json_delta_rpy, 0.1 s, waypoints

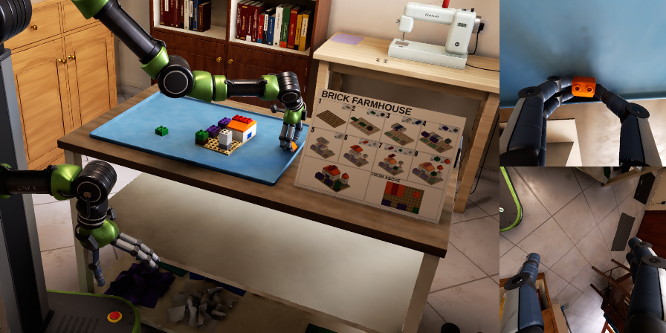R 308 -227 1, 52 -2 -86, 86 -3 52, 126, tips 0 -75 146, 12 74 147, -12 74 147. L 689 444 23, 1 0 -100, 47 88 1, 25, tips 0 22 144, 12 -20 146, -12 -20 146. Base. Camera 586 -1149 817, -2 87 -49, 100 6 7

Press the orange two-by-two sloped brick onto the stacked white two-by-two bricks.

{"right": {"position": {"x": -0.1, "y": -0.1, "z": 0.1}, "index": {"index_x": 0.0, "index_y": -0.1, "index_z": 0.0}, "middle": {"middle_x": 0.0, "middle_y": -0.1, "middle_z": 0.0}}, "left": {"position": {"x": -2.2, "y": 0.9, "z": 20.0}, "rotation": {"roll": 1.4, "pitch": -10.3, "yaw": 9.9}, "grip": 0.08, "thumb": {"thumb_x": 0.0, "thumb_y": -28.0, "thumb_z": -13.0}, "index": {"index_x": 0.0, "index_y": 23.5, "index_z": -9.4}, "middle": {"middle_x": 0.0, "middle_y": 24.2, "middle_z": -10.0}}, "base": {"forward": -0.5, "left": 0.2, "turn_left": 0.0}}
